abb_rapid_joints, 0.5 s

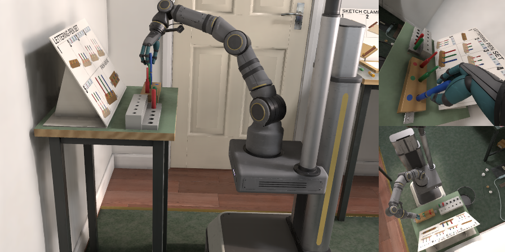R joints 52 31 34 51 23 94 -76, 491 -143 117, 3 5 -100, 56 83 6, 24, tips 13 21 105, 18 58 105, 4 58 105. Torso joints 266. Base. Camera 371 1404 472, -2 -93 -37, -100 1 4
MoveAbsJ [52.0,30.6,34.4,51.4,22.9,93.6,-75.5], vmax, fine, tool0;
g_MoveTo 24.1;
Set_thumb [12.7,21.1,104.6];
Set_index [18.2,58.0,105.2];
Set_middle [3.7,57.5,105.1];
Set_torso [265.7];
Set_base [0.0,0.0,0.0];

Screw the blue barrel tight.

MoveAbsJ [59.1,32.6,37.7,60.0,31.3,90.9,-87.0], vmax, fine, tool0;
g_MoveTo 13.2;
Set_thumb [12.7,27.0,104.6];
Set_index [18.2,53.0,105.2];
Set_middle [3.7,52.5,105.1];
